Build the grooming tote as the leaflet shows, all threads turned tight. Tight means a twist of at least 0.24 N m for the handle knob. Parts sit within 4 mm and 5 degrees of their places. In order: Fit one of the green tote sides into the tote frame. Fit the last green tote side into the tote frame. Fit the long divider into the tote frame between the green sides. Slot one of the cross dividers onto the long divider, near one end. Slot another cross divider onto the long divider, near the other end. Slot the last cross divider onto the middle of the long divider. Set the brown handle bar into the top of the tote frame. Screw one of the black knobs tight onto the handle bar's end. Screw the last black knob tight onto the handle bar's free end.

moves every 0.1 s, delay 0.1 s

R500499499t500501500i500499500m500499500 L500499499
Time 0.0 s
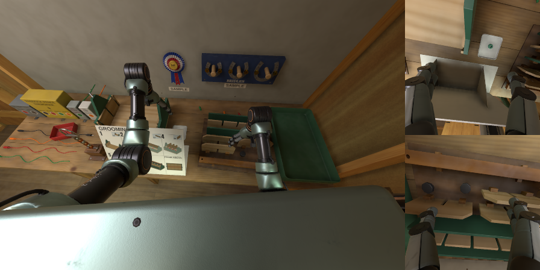C560 R553665335500600500400500493126t500425646i512574647m488574647e559628258 L438640363500600500600500507126t500575645i512426647m488426647e442608288

R500499501500503500500t500509500i500491500m500491500 L494495499503501499500
R501500503501507500500t500512500i500488500m500488500 L485489499508501499500
R502500507501512500500t500511500i500489500m500489500 L473481495515502498500
R503500510501516501500t500508499i500490499m500490499 L464474491520503497500
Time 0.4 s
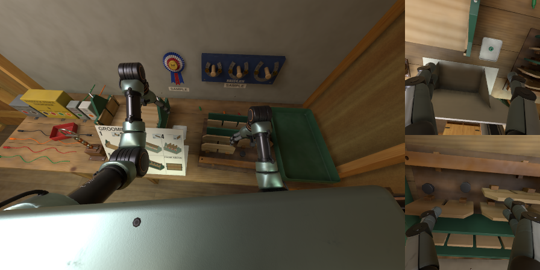C560 R553665337500600500400500505106t500437646i512561647m488561647e559628259 L430635362502599514600497505126t500575645i512426647m488426647e436611284

R504500513501520501500t500507500i500489500m500489500 L459470480521504498500
R505500515501522500500t500506500i500489500m500489500 L461470470519504499500
R505500519501523500500t500506500i500488500m500488500 L469476458514503500500
R506499521500524501500t500507500i500489500m500489500 L479485450508502500500
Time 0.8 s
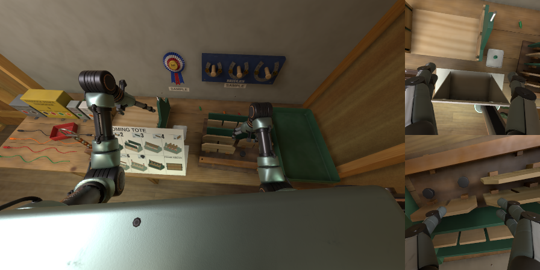C560 R556666345499600502407499536085t500445646i512548647m488548647e562626265 L416624350504593538600496499126t500575645i512426647m488426647e414617267

R507499523500524501500t500508500i500489500m500489500 L490496444502501500500
R508499525499524500500t500508500i500488500m500488500 L498506443497500501500
R508499526499524500500t500509500i500488500m500488500 L504516445493499501500
R508498527500525500500t500509500i500488500m500488500 L507523448491499500500
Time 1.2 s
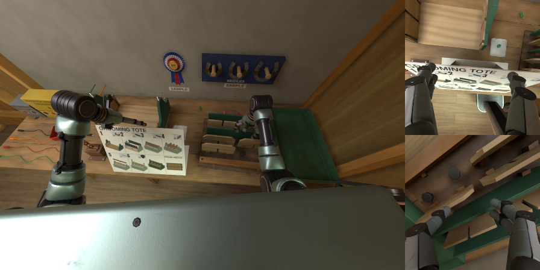C560 R558665354499600500421499562065t500453646i512536647m488536647e564622276 L415627330503594535600497499126t500575645i512426647m488426647e395615245

R508498527501525500500t500509500i500488500m500488500 L510529451490499499500
R508498526501525500500t500510500i500495500m500495500 L511533454489499499500
R508499525501524500500t500512500i500494500m500494500 L512537458489498499500
R508499524501524500500t500512500 L513541459489498499500
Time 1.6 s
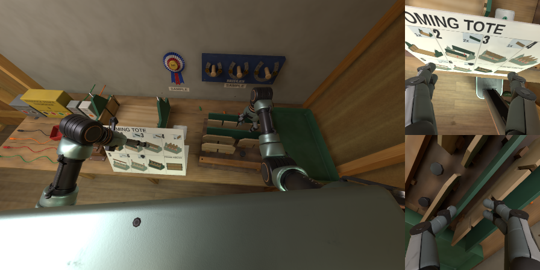C560 R561665365499600501448499585044t500465646i512526647m488526647e565617285 L420640311503598521600496502126t500575645i512426647m488426647e395616229

R507499523502525500500t500501499i500498499m500498499 L513543462490499499500
R506498521502524501500t500508498i500492498m500492498 L513543465491499499500
R506498520502524501500t500505500i500499500m500499500 L513545465492499500500
R506498519502523500500t500509498i500495499m500495499 L514545465492498500500
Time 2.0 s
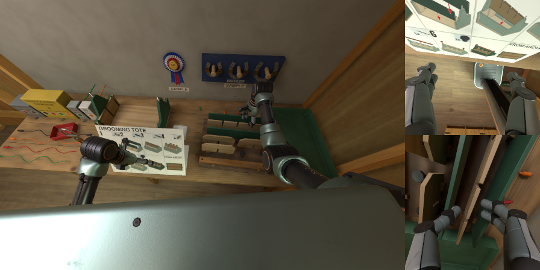C560 R564665376499600503485497599029t500475645i512521646m488521646e565611293 L426661294504600507600495504126t500575645i512426647m488426647e410621215

R505499516501521500500t500515495i500490497m500490497 L514542466494498501500
R504499514501519500500t500500501i500502501m500502501 L513539467495498503500
R504499512501516500500t500496502 L511532470496499503500
R503499509500513500500i500508502m500508502 L509523476498499503500
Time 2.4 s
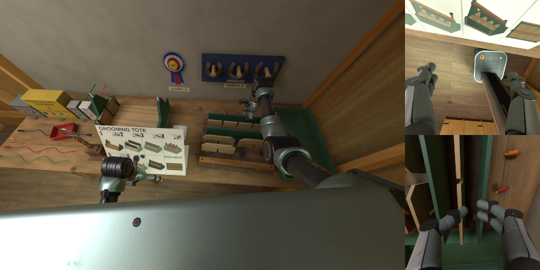C560 R565665381500600504508496600023t500479645i512520646m488520646e564606299 L431675283502600500600498507126t500575645i512426647m488426647e428622203

R501499505500508500500 L505512486
R500498502
hold
hold
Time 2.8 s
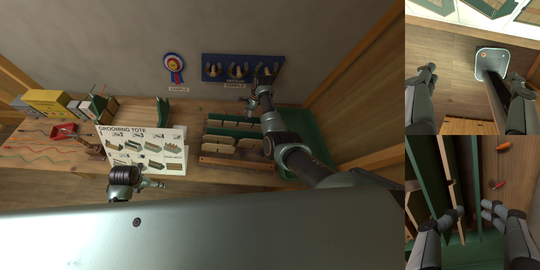C560 R565665383501600504515496599031t500476645i512524647m488524647e564604301 L432679279500600500600500507126t500575645i512426647m488426647e433621199

L500499499
R500499498
hold
L500499498
L500499498
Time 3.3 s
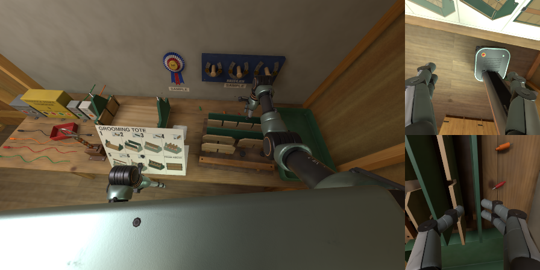C560 R565665383501600504515496599031t500476645i512524647m488524647e564605301 L432678279500600500600500507126t500575645i512426647m488426647e433621199

hold
hold
B500501501
B503506509
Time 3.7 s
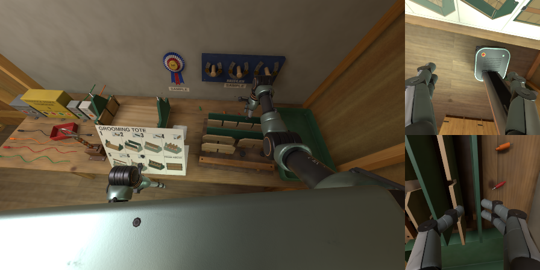C560 R565665383501600504515496599031t500476645i512524647m488524647e564605301 L432678279500600500600500507126t500575645i512426647m488426647e433621199

L500499499 B506512518
B507514520
B504508512
hold
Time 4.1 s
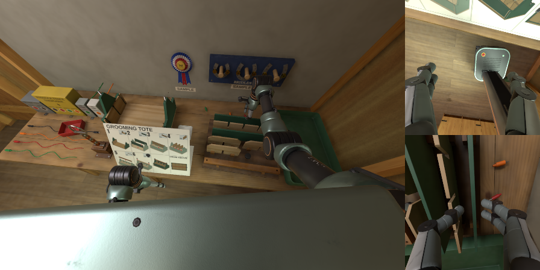C560 R566665382501600504515496599031t500476645i512524647m488524647e567604300 L433679279501600500600499507126t500575645i512426647m488426647e435621198

L503498497500500501500
hold
hold
hold
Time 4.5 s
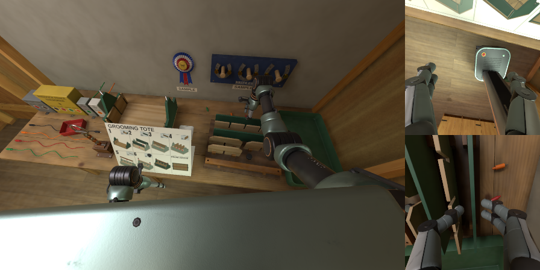C560 R565665383500600504515496599031t500476645i512524647m488524647e563605301 L431678279499600500600501507126t500575645i512426647m488426647e432621200

hold
hold
hold
hold
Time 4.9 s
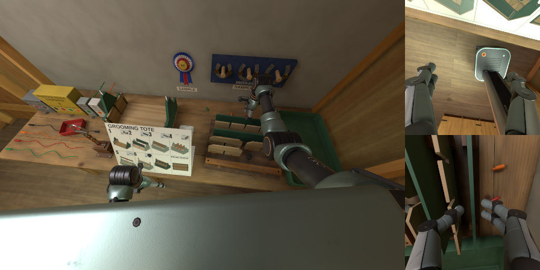C560 R566665383501600504515496599031t500476645i512524647m488524647e565604300 L432679279500600500600500507126t500575645i512426647m488426647e434621199

R502500498t500501500i500499500m500499500
R501505499t500505500i500495500m500495500
R501511499
R500515499t500505500i500495500m500495500
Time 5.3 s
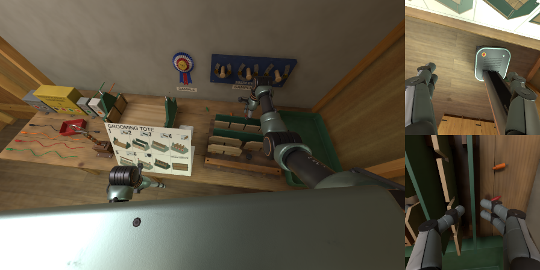C560 R565667383501600504515496599024t500479645i512520647m488520647e564604301 L432678279500600500600500507126t500575645i512426647m488426647e433621199

R500516499t500505500i500495500m500495500
R500515499t500505500i500495500m500495500
R501516499t500505500i500495500m500495500
R500514499t500505500i500495500m500495500
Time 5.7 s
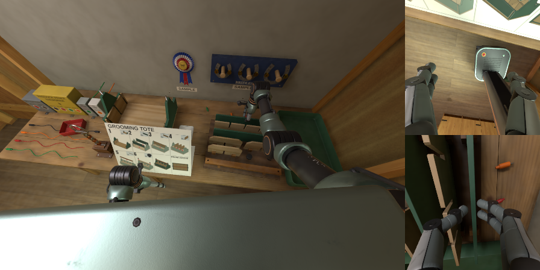C560 R566674383501600504515496599013t500485645i512515647m488515647e564603302 L432678279500600500600500507126t500575645i512426647m488426647e433621199

R500512498t500505500i500495500m500495500
R500507498t500505500i500495500m500495500
R500502499t500502500i500494500m500494500
Rt500504498i500496498m500496498
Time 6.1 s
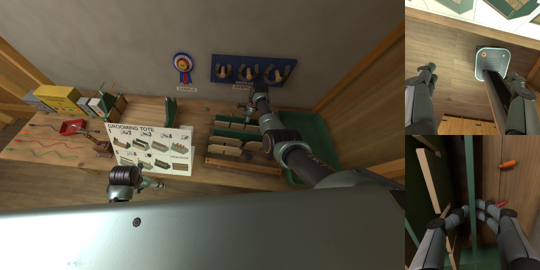C560 R566678383501600504515496599006t500488646i512511648m488511648e564603302 L432678279500600500600500507126t500575645i512426647m488426647e433621199

Rt500513493i500490495m500490495
Rt500522488i500485492m500485492
R501498498t500522488i500483492m500484492
R502494498m500483492
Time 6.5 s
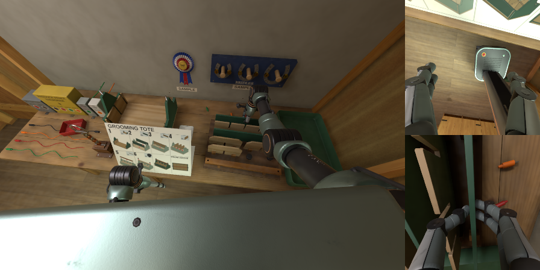C560 R566678382501600504515496599003t500490645i512510646m488510646e563603302 L432678279500600500600500507126t500575645i512426647m488426647e433621199

R502486498
R500477499
R499466499
R500456499
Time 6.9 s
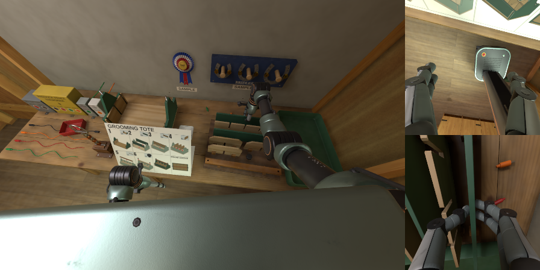C560 R566670383501600504515496599003t500490645i512510646m488510646e564604301 L432678279500600500600500507126t500575645i512426647m488426647e433621199

R500453499
R500456498
R500466499
R500476499
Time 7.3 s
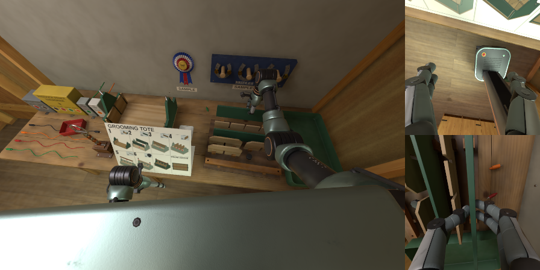C560 R566652383501600504515496599003t500490645i512510646m488510646e565604301 L432678279500600500600500507126t500575645i512426647m488426647e433621199

R500488499
R500493499
hold
hold
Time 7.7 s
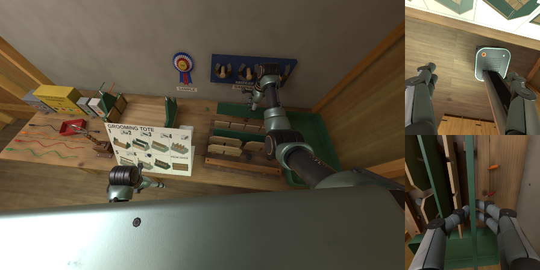C560 R566650383501600504515496599003t500490645i512510646m488510646e565604301 L432678279500600500600500507126t500575645i512426647m488426647e433621199

R500498499
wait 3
R500498498
R499497497
hold
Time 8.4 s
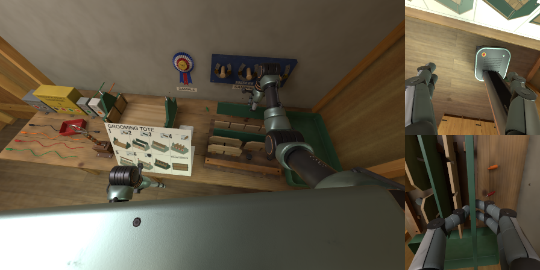C560 R566650382501600504515496599003t500490645i512510646m488510646e565604301 L432678279500600500600500507126t500575645i512426647m488426647e433621199

hold
hold
R508494495501503500500
R517490490502507500500
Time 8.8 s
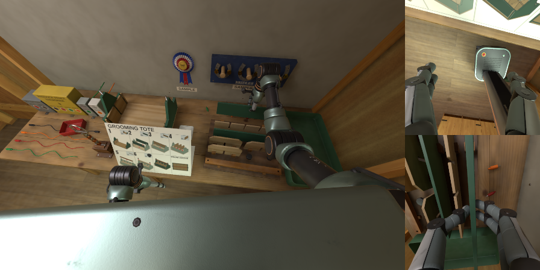C560 R567649382501600504516496599003t500490645i512510646m488510646e566604300 L432678279500600500600500507126t500575645i512426647m488426647e433621199

R527485484504512500500
R535482480505515500500
R540479478505517499500
R541478477505518499500
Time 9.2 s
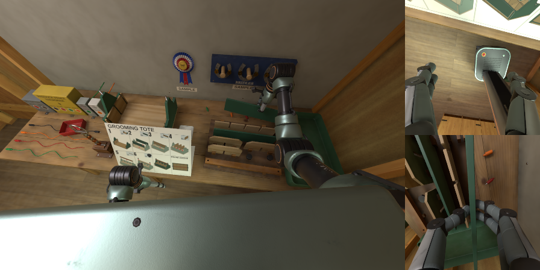C560 R580643375503599510535489593003t500490645i512510646m488510646e578609293 L432678279500600500600500507126t500575645i512426647m488426647e433621199

R539479478504518499500
R536480479504516499500
R526485485503512499500
R517490490502508499500
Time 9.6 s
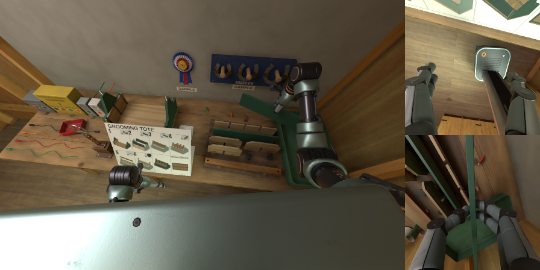C560 R596635368507599515556483581003t500490645i512510646m488510646e592608285 L432678279500600500600500507126t500575645i512426647m488426647e433621199

R508494494501504499500
R502496497
R500497498
hold
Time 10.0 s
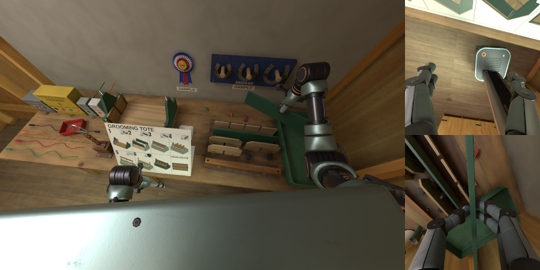C560 R597634367508598516557483580003t500490645i512510646m488510646e595607284 L432678279500600500600500507126t500575645i512426647m488426647e433621199

hold
B501502501
B504507506
B509515512
B514524518
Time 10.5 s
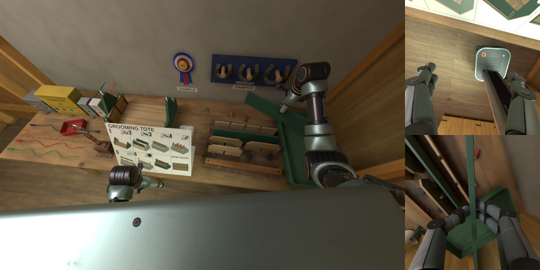C560 R597635367508598516557483580003t500490645i512510646m488510646e593607285 L431678279499600500600501507126t500575645i512426647m488426647e431621200

B518533524
B522541530
B525547536
B528553540
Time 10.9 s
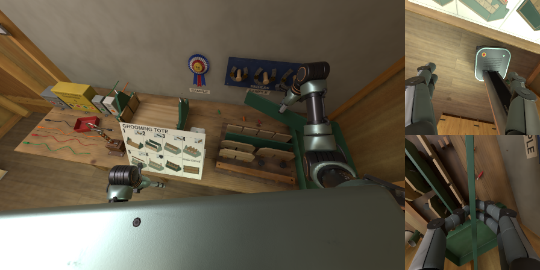C560 R597634367508598516557483580003t500490645i512510646m488510646e593608284 L431678279499600500600501507126t500575645i512426647m488426647e432621199

B530557543
B531560545
B533563548
B534565550
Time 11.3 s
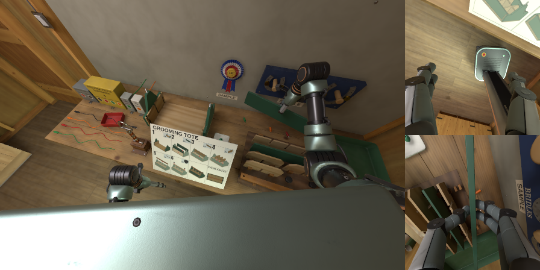C560 R597635367508598516557483580003t500490645i512510646m488510646e590607287 L431678279500600500600500507126t500575645i512426647m488426647e429621199

B535566550
B533565548
B532561546
B530558544
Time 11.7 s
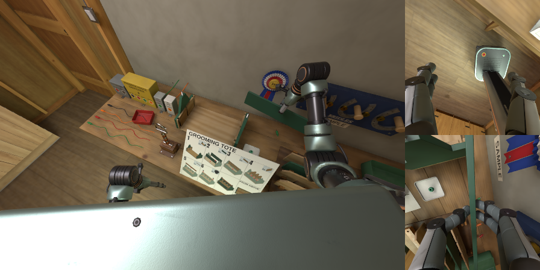C560 R597634366508598515557483580003t500490645i512510646m488510646e591607286 L432679278500600500600500507126t500575645i512426647m488426647e431621198

B529554542
B525548536
B523542532
B519536527
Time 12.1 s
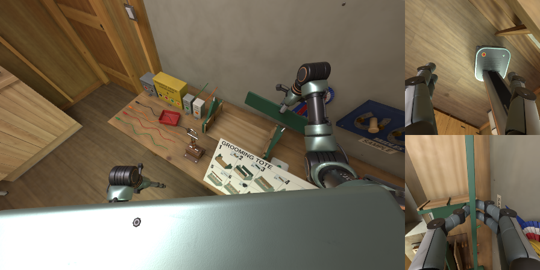C560 R598634366508598515557483580003t500490645i512510646m488510646e593607285 L432678278500600500600500507126t500575645i512426647m488426647e432621199

B515528521
B511519515
B507510509
hold
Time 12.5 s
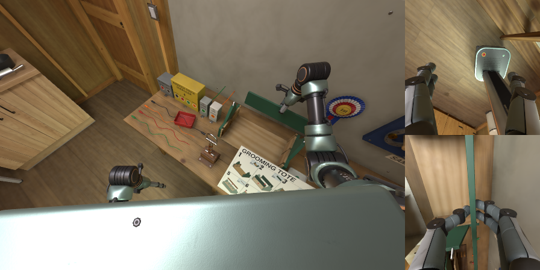C560 R598634366508598516557482580003t500490645i512510646m488510646e596607284 L433679278500600500600500507126t500575645i512426647m488426647e434621198

hold
hold
hold
hold
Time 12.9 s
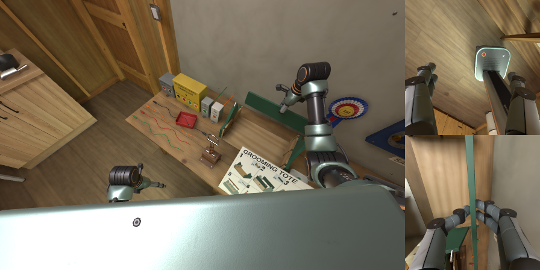C560 R597635367508598516557483580003t500490645i512510646m488510646e594607284 L431678279499600500600501507126t500575645i512426647m488426647e432621199

hold
hold
hold
hold
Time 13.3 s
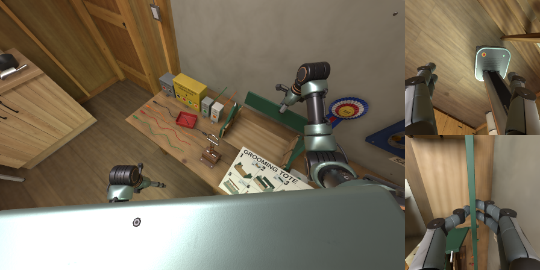C560 R597634367508598516557483580003t500490645i512510646m488510646e595607284 L432678279500600500600500507126t500575645i512426647m488426647e433621199

R501506505498500502500
R502513513496500503500
R502520520494500504500
R502524521493501505500
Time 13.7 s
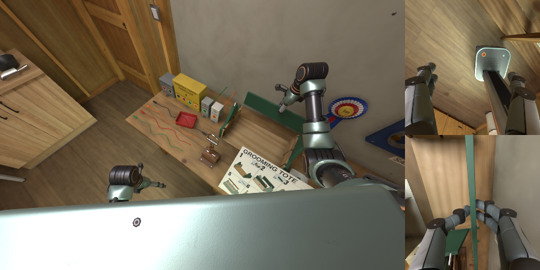C560 R598640372504599510558489581003t500490645i512510646m488510646e591605290 L432678279500600500600500507126t500575645i512426647m488426647e433621200

R501522515495501504500
R501517508497500502500
R500508502
R500502500500500500500
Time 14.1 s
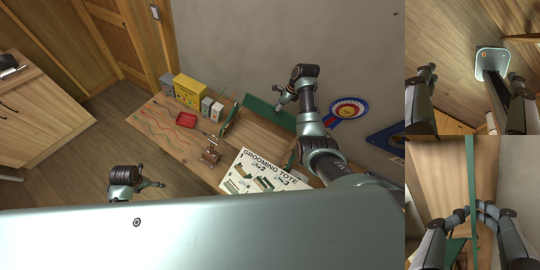C560 R598648376500600504558496581003t500490645i512510646m488510646e587602295 L432678279500600500600500507126t500575645i512426647m488426647e433621199

hold
hold
R499499499
hold
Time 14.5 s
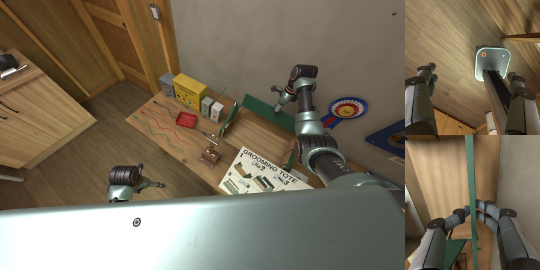C560 R599648376500600504559496581003t500490645i512510646m488510646e587602296 L432678279500600500600500507126t500575645i512426647m488426647e433621199

hold
hold
hold
hold
hold
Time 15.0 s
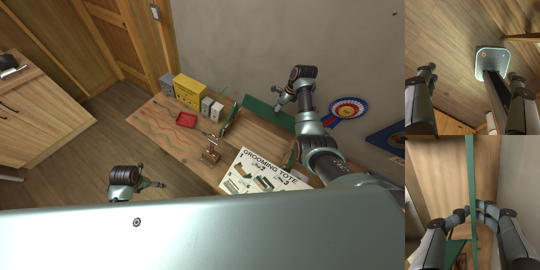C560 R598648376500600504559496581003t500490645i512510646m488510646e587602296 L432678279500600500600500507126t500575645i512426647m488426647e433621199

R499497499
hold
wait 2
R500501498501500500500
R500505499
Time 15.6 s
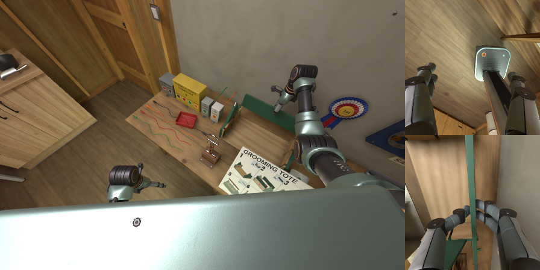C560 R599649376500600505559496581003t500490645i512510646m488510646e587602295 L432678279500600500600500507126t500575645i512426647m488426647e433621199

R500508499
R500508499
R501507497
R501504497
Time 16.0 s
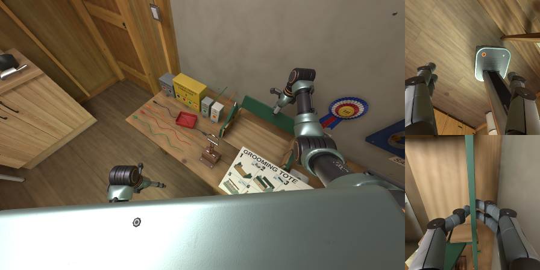C560 R599653376500600505559496581003t500490645i512510646m488510646e587603295 L432678279500600500600500507126t500575645i512426647m488426647e433621199

R500504499500500499500
R498505500499500498500
R497504500t500520489i500482491
hold
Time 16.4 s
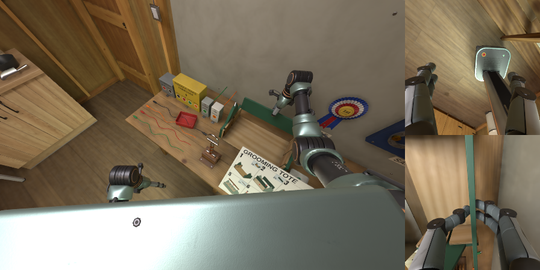C560 R599655376502600504559496581003t500490645i512510646m488510646e586603295 L432678279500600500600500507126t500575645i512426647m488426647e433621199

hold
hold
R500508498
R499519498
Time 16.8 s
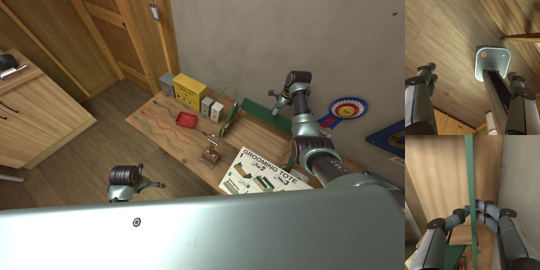C560 R599658376502600504559496581003t500490645i512510646m488510646e585603295 L432678279500600500600500507126t500575645i512426647m488426647e433621199

R499529499
R499532500
R500533499500500501500
R499531498
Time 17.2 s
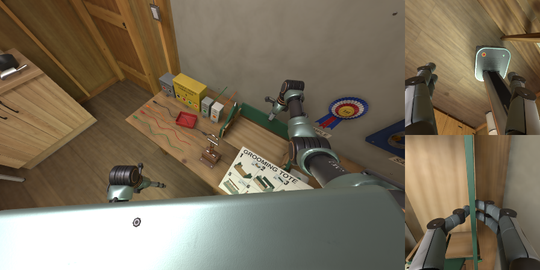C560 R599671376501600503559497581003t500490645i512510646m488510646e583604296 L432678279500600500600500507126t500575645i512426647m488426647e433621199

R499524498
R499514498
R499505499
hold
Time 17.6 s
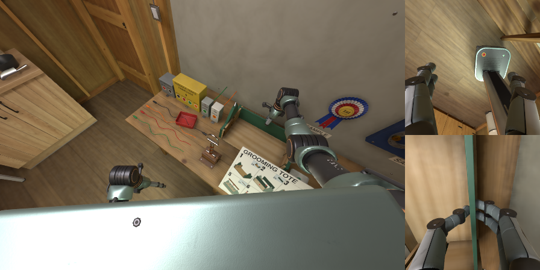C560 R599677376501600504559496581003t500490645i512510646m488510646e582603298 L432678279500600500600500507126t500575645i512426647m488426647e433621199

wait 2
Rt500516492i500487494m500487494
R500497498t500505498i500495498m500495498
R500496498t500499500i500501500m500501500
R500494499t500498500i500502500m500502500
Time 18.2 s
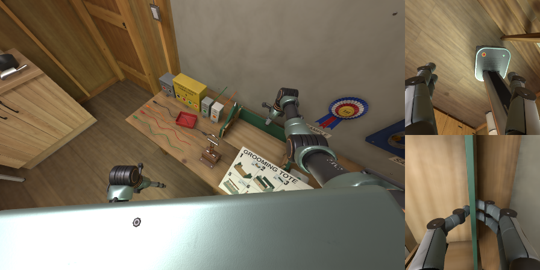C560 R599677376501600504559496581005t500489645i512511647m488511646e582603297 L432678279500600500600500507126t500575645i512426647m488426647e433621199

R499485499t500497500i500503500m500503500
R501475497t500496500i500504500m500504500
R511468491500498500500t500488500i500511500m500511500
R523467483500497500500
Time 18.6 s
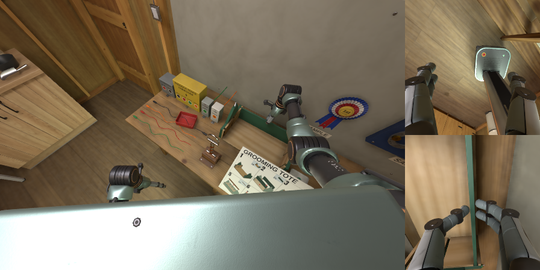C560 R600669375501600504558496581015t500483645i512516647m488516647e585604295 L432678279500600500600500507126t500575645i512426647m488426647e433621199

R536472475500496500500i500508500m500508500
R544480470500495500500
R549483467499495500500
R548484467499496500500
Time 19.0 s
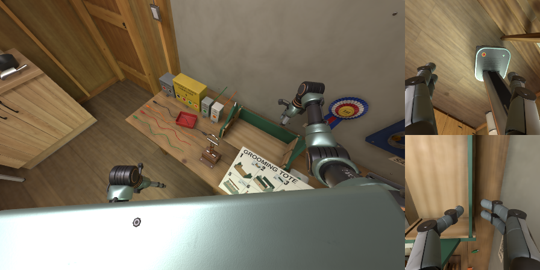C560 R620659363501600504552496585031t500475645i512524647m488524647e599604285 L432678279500600500600500507126t500575645i512426647m488426647e433621199

R548485466500497500500
R546487466500497500500
R546487465500497500500
R546487464500497500500
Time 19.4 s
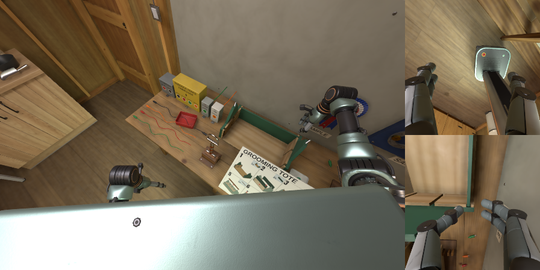C560 R637654351501600504549496587031t500475645i512524647m488524647e616597272 L432678279500600500600500507126t500575645i512426647m488426647e433621199

R545489464500496500500
R545489463500496499500
R543490465500496499500
R540491466499495499500
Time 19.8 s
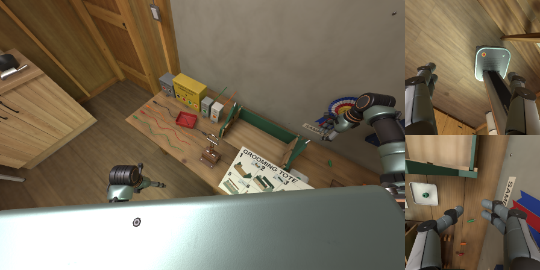C560 R656650337502600504544496590031t500475645i512524647m488524647e628584260 L432678279500600500600500507126t500575645i512426647m488426647e433621200

R529493474500496500500
R520494482500497500500
R510496491
R503498496
